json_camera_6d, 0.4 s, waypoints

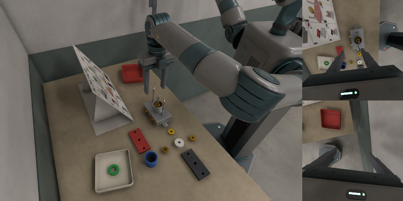R 8 -572 1061, -2 71 71, -15 -70 70, 128. L 16 -53 723, -3 71 70, 88 -32 36, 68. Base. Camera 694, 2 -71 -71
{"right": {"position": [0.008, -0.572, 1.061], "rotation": [-0.989, 0.089, -0.116, -0.145, -0.701, 0.698], "gripper": 0.128}, "left": {"position": [0.016, -0.053, 0.723], "rotation": [-0.475, -0.628, 0.616, 0.880, -0.316, 0.355], "gripper": 0.068}, "base": [0.000, 0.000, 0.000]}

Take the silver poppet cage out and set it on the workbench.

{"right": {"position": [0.008, -0.571, 1.061], "rotation": [-0.989, 0.089, -0.117, -0.145, -0.701, 0.698], "gripper": 0.128}, "left": {"position": [0.034, 0.000, 0.830], "rotation": [-0.474, -0.629, 0.616, 0.880, -0.322, 0.350], "gripper": 0.068}, "base": [0.000, 0.000, 0.000]}
